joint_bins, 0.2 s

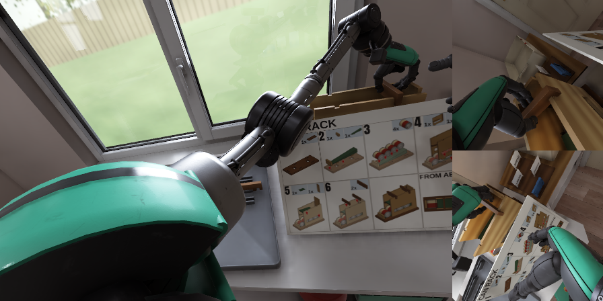R joints 119 -12 -85 30 116 -75 84, 619 216 341, -39 79 -47, 65 -12 -75, 96, tips 15 -12 123, 21 106 124, 4 106 125, -13 107 122, -28 104 102. L joints 95 25 -20 34 46 -74 -59, 781 380 255, 24 25 -94, -75 67 -2, 23, tips 15 -28 124, 23 -66 125, 6 -66 125, -10 -41 64, -22 -40 57. Torso joints 130. Base. Head 63 27. Camera 167 82 521, 26 80 -54, 86 -45 -25

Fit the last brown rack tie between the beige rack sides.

128 128 128 128 128 128 128 255 128 128 128 128 128 128 128 128 128 128 128 128 128 128 128 130 127 128 126 128 128 128 85 128 133 128 128 123 128 128 123 128 128 128 129 128 128 128 128 128 128 128 128 128
